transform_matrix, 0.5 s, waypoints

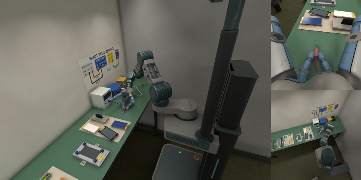R 495 65 28, -15 77 -62, 78 -29 -56, 128, tips 0 -126 136, 126 0 136, 0 21 160, -18 0 161. Base. Camera 6 752 635, 42 -76 -49, -89 -44 -9
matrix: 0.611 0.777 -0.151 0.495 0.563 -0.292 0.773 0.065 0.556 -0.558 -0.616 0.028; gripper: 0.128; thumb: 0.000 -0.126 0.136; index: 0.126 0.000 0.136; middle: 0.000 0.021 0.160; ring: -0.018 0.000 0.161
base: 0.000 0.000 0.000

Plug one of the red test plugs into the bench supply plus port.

matrix: 0.612 0.776 -0.152 0.495 0.563 -0.292 0.773 0.066 0.556 -0.559 -0.616 0.054; gripper: 0.114; index: 0.126 0.000 0.135; middle: 0.000 0.016 0.158; ring: -0.010 0.000 0.158
